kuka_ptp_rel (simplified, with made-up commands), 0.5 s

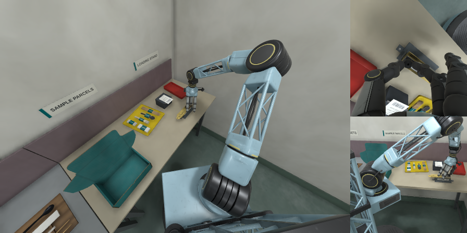R joints 38 51 49 97 -46 54 -142, 759 -60 86, 1 1 -100, -99 15 -1, 17, tips 0 -22 176, 30 98 175, 0 18 178, -30 102 174. Torso joints 472. Camera 16 191 818, 63 -10 -77, -15 -99 0

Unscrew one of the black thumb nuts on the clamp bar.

PTP_REL {A1 -2.13, A2 -1.63, A3 -3.44, A4 -0.46, A5 3.68, A6 -1.14, A7 13.88}
GRIP(19.6)
SET_thumb({thumb_x 0.0, thumb_y -10.0, thumb_z 3.0})
SET_middle({middle_x 0.0, middle_y 15.3, middle_z 5.7})
SET_ring({ring_x 0.0, ring_y -4.9, ring_z 4.4})
